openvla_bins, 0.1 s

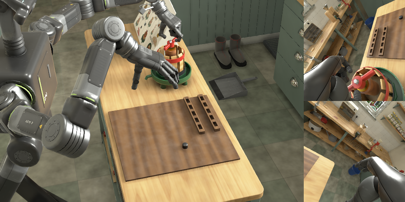R 7 -51 1432, 11 82 57, 99 -12 -2, 96, tips 15 -12 123, 21 106 124, 4 106 125, -13 107 122, -28 104 102. L 84 -271 2197, 5 78 63, -83 -31 45, 29, tips 16 -17 107, 16 -78 107, 7 -44 74, -10 -40 65, -21 -39 59. Base. Camera 1357, -4 -79 -62

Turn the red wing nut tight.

128 128 128 128 128 128 255 128 128 128 128 128 128 128 128 128 128 128 128 128 128 128 128 127 127 129 127 129 77 128 128 128 128 128 128 128 128 128 128 128 128 128 128 128 128 128 128
